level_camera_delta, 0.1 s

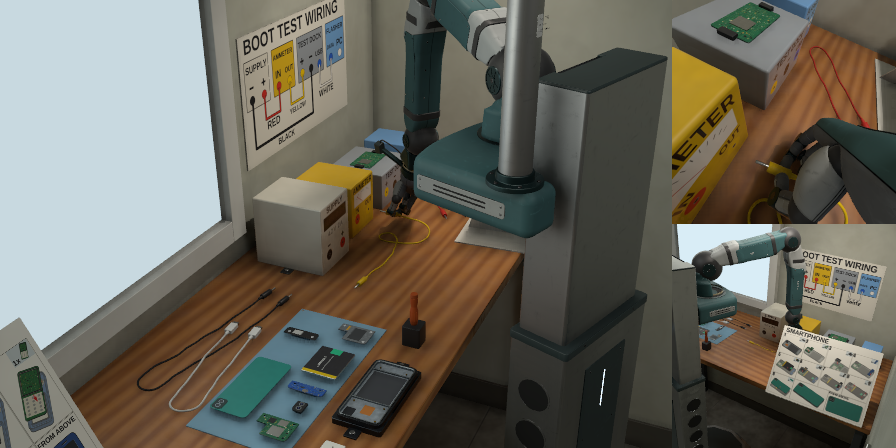R 104 906 1837, -48 85 -21, 45 45 78, 0, tips 17 36 106, 20 55 108, 6 45 63. Base. Camera 1755, -2 45 89, 100 4 0

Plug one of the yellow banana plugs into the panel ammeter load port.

R492500504491505499500t502515492i502484490m500500500 B500500500
